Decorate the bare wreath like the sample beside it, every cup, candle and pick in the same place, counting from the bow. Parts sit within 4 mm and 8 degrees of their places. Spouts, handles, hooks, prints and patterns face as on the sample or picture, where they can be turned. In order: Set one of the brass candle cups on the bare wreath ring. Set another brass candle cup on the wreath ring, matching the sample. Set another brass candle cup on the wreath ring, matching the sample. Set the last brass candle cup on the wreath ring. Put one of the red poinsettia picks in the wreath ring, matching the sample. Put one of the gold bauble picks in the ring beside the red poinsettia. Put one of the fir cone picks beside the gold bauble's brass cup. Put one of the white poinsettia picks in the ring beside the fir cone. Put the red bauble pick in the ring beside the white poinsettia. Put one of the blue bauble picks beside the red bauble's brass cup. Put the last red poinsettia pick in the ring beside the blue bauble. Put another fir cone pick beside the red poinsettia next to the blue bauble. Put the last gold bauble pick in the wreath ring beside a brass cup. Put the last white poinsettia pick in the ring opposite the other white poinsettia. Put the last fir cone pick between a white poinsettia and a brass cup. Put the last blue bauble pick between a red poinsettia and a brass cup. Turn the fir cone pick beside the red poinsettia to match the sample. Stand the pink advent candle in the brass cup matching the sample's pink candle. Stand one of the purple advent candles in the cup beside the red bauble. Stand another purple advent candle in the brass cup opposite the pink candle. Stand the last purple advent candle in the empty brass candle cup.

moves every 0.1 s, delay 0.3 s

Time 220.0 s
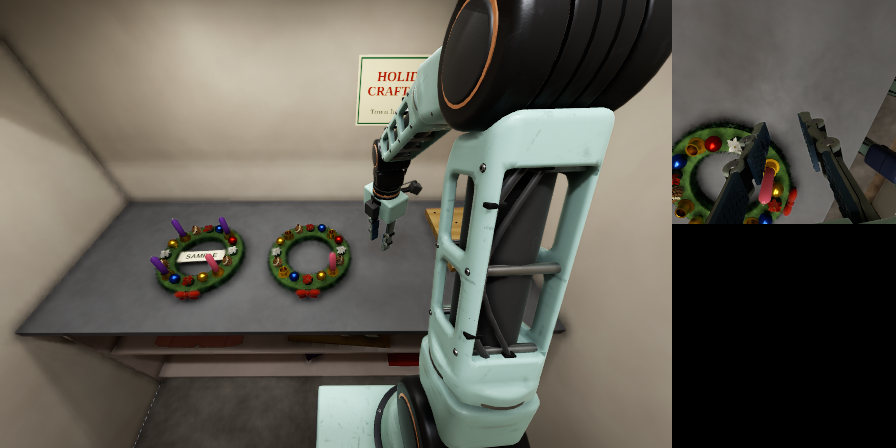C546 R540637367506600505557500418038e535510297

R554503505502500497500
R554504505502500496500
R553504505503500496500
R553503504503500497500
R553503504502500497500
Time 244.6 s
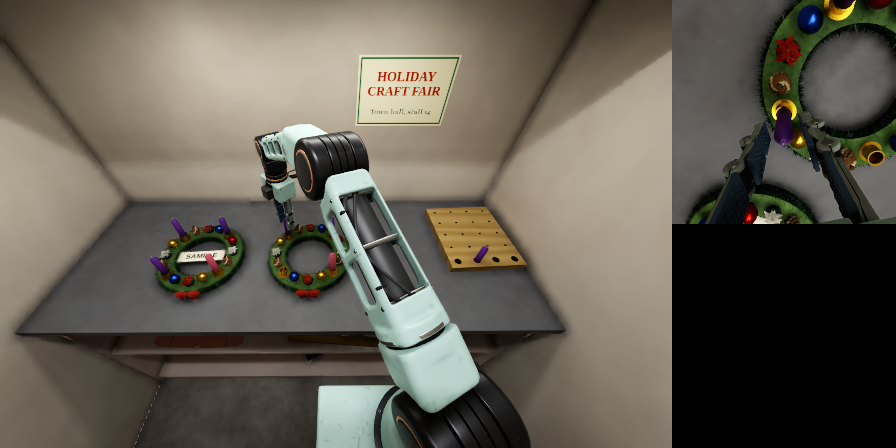C546 R459650402500600501569500428038e501550330

R540479494
R550490492499499500500
R552498492
R553502492
R552503492500499500500
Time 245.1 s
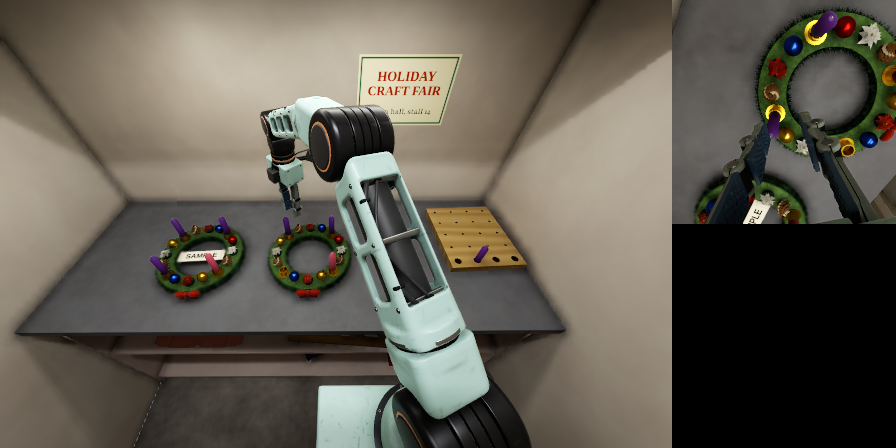C546 R472635400500600501569501428038e511536325

R552503492
R552503492
R552503492499499499500
R552503492
R552503493
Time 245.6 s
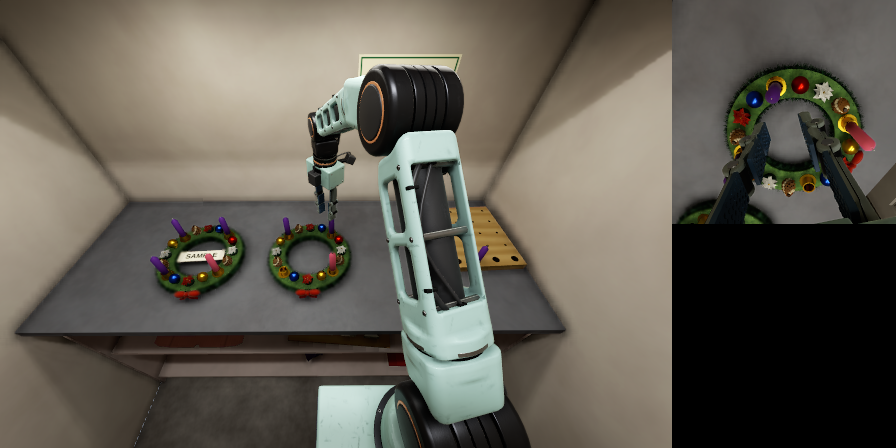C546 R501636396499600501570501429038e526526320

R553503492500499500500
R552503492
R553503492500499499500
R552504492
R553504492
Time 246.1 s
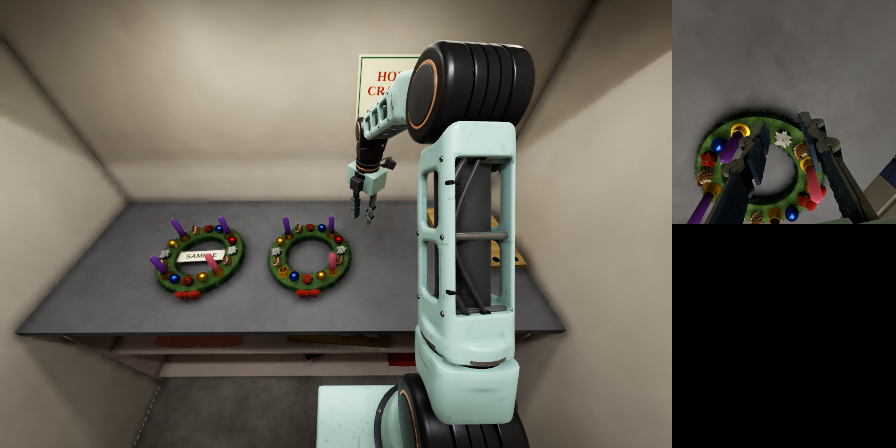C546 R530638391499600500572501430038e538522316

R552503492500499500500e525500497
R552503492e526501497
R552504492500499500500
R552504492
R553503492500499499500
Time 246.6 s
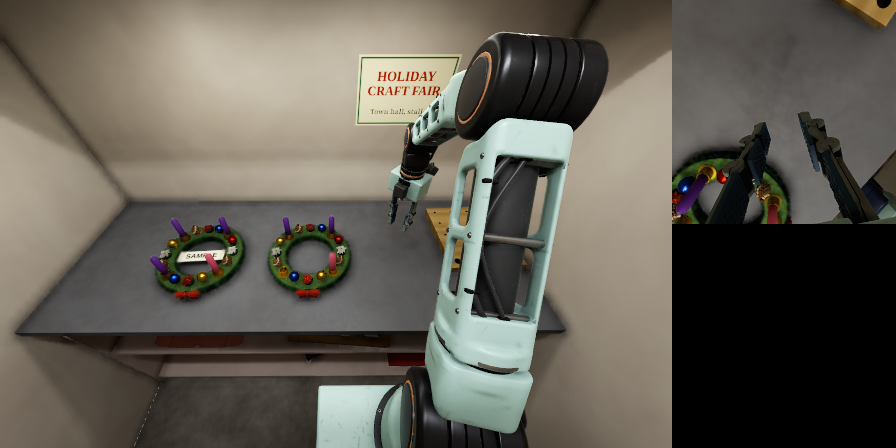C546 R559640387500600500573501431038e551521314

R552504492
R551504492
R552503492500499500500
R552503491
R552504491
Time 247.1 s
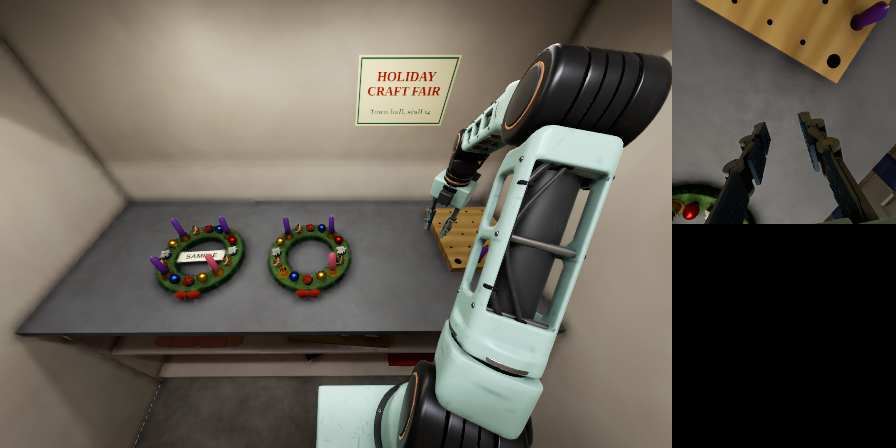C546 R587642382500600500574500433038e563525313

R551504492500499499500
R548503493
R537502495
R525502496
R513501498
